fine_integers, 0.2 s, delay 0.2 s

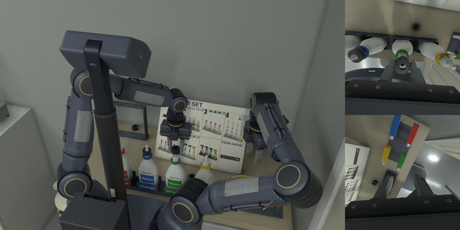R 299 -378 1138, 0 0 -100, -89 -46 0, 52. L 323 -89 1090, 0 0 -100, 0 -100 0, 34. Base. Camera -577 -304 1891, 80 20 -57, 24 -97 -1
29892,-37848,113768,-26844,16279,-5,5214,32260,-8943,108997,-31370,19,53,3417,0,0,0

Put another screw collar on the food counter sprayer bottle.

29892,-37837,113771,-26849,16282,-6,5214,32256,-8933,106974,-31372,20,49,0,9,8,1
